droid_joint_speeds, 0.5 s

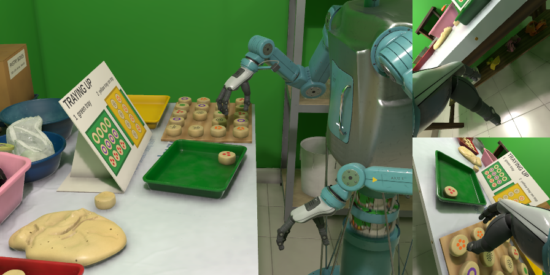R joints 12 35 -1 136 42 -91 6, 409 -244 892, 1 0 -100, 90 44 1, 64, tips 15 7 125, 21 86 125, 4 86 125. L joints -31 28 -14 129 -9 -52 36, 275 240 695, 0 0 -100, -100 0 0, 96, tips 15 12 123, 21 -106 124, 4 -106 125. Torso joints 277. Base. Camera 560 1309 1449, -3 -92 -39, -100 4 -1

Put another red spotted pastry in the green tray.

[-0.58, 0.16, 0.88, -0.25, 0.57, 0.25, -0.65, 0.33, 0.000, 0.000, 0.000, 0.000, 0.000, 0.000, 0.000, 0.000, 0.000, 0.00, 0.00, 0.00, 0.00, 0.00, 0.00, 0.00, 0.00, 0.000, 0.000, 0.000, 0.000, 0.000, 0.000, 0.000, 0.000, 0.000, 0.001, 0.000, 0.000, 0.000]
